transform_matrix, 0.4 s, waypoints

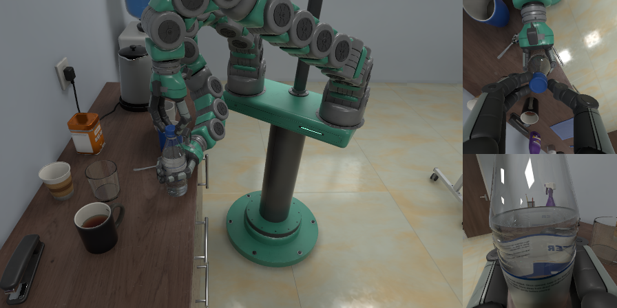R 746 -57 88, 99 12 0, 12 -99 0, 0, tips 0 -11 144, 12 5 144, -12 6 144. L 702 -59 219, 1 0 -100, 2 100 0, 21, tips 0 19 145, 12 -19 146, -12 -20 146. Camera 1179 397 635, -68 -40 -61, -53 85 4
right matrix: 0.003 0.121 0.993 0.746 0.003 -0.993 0.121 -0.057 1.000 0.003 -0.004 0.088; gripper: 0.000; thumb: 0.000 -0.011 0.144; index: 0.012 0.005 0.144; middle: -0.012 0.006 0.144
left matrix: -1.000 0.022 0.007 0.702 0.022 1.000 -0.001 -0.059 -0.007 -0.001 -1.000 0.219; gripper: 0.021; thumb: 0.000 0.019 0.145; index: 0.012 -0.019 0.146; middle: -0.012 -0.020 0.146

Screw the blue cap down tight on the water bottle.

right matrix: 0.000 0.122 0.993 0.746 0.004 -0.993 0.122 -0.057 1.000 0.004 0.000 0.086; thumb: 0.000 -0.005 0.142; index: 0.012 0.002 0.143; middle: -0.012 0.003 0.143
left matrix: -0.840 0.542 0.007 0.702 0.542 0.840 -0.001 -0.059 -0.006 0.003 -1.000 0.216; gripper: 0.006; thumb: 0.000 -0.003 0.135; index: 0.012 -0.002 0.140; middle: -0.012 -0.003 0.140
